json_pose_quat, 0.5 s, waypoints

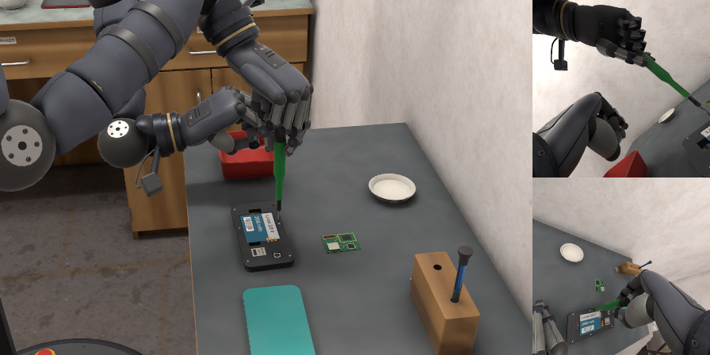R 471 -89 1021, -3 -15 -99, 93 -38 3, 3, tips 16 34 124, 16 59 125, 6 45 63, -10 43 56, -22 42 50. L 456 31 962, 82 31 -49, -51 -1 -86, 0, tips 21 -44 80, 18 -48 125, 6 -43 74, -10 -40 67, -22 -39 60. Base. Camera 509 -868 1489, -6 83 -56, 100 7 -1
{"right": {"position": [0.471, -0.089, 1.021], "rotation": [0.053, 0.828, 0.556, -0.055], "gripper": 0.003, "thumb": [0.016, 0.034, 0.124], "index": [0.016, 0.059, 0.125], "middle": [0.006, 0.045, 0.063], "ring": [-0.010, 0.043, 0.056], "little": [-0.022, 0.042, 0.050]}, "left": {"position": [0.456, 0.031, 0.962], "rotation": [0.438, -0.666, 0.549, -0.251], "gripper": 0.000, "thumb": [0.021, -0.044, 0.080], "index": [0.018, -0.048, 0.125], "middle": [0.006, -0.043, 0.074], "ring": [-0.010, -0.040, 0.067], "little": [-0.022, -0.039, 0.060]}, "base": [0.000, 0.000, 0.000]}

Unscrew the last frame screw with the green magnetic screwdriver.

{"right": {"position": [0.471, -0.089, 1.017], "gripper": 0.000, "thumb": [0.018, 0.052, 0.117], "index": [0.019, 0.041, 0.118], "ring": [-0.011, 0.042, 0.056], "little": [-0.021, 0.041, 0.051]}, "left": {"position": [0.455, 0.032, 0.962], "index": [0.017, -0.048, 0.125], "middle": [0.006, -0.043, 0.075]}}
